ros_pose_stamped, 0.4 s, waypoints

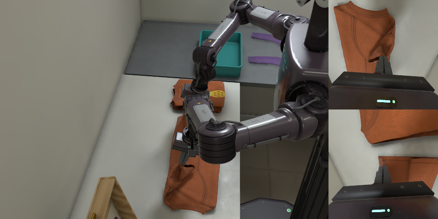R 463 -186 78, 33 0 -95, -95 -1 -33, 2. L 441 131 106, 21 0 -98, 98 2 21, 2. Base. Camera 328 1131 1245, 13 -74 -66, -99 -17 -1
right_pose: {position: {x: 0.4630, y: -0.1865, z: 0.0782}, orientation: {x: -0.702, y: 0.693, z: -0.118, w: 0.115}}
right_gripper: {position: 0.0017}
left_pose: {position: {x: 0.4407, y: 0.1306, z: 0.1061}, orientation: {x: 0.694, y: 0.711, z: 0.077, w: 0.076}}
left_gripper: {position: 0.0019}
base: {forward: 0.0000, left: 0.0000, turn_left: 0.000}

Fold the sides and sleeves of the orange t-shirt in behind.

right_pose: {position: {x: 0.4467, y: -0.1866, z: 0.0658}, orientation: {x: -0.693, y: 0.685, z: -0.159, w: 0.158}}
right_gripper: {position: 0.0000}
left_pose: {position: {x: 0.4152, y: 0.1314, z: 0.0859}, orientation: {x: 0.690, y: 0.708, z: 0.103, w: 0.108}}
left_gripper: {position: 0.0000}
base: {forward: -0.0001, left: 0.0001, turn_left: 0.000}
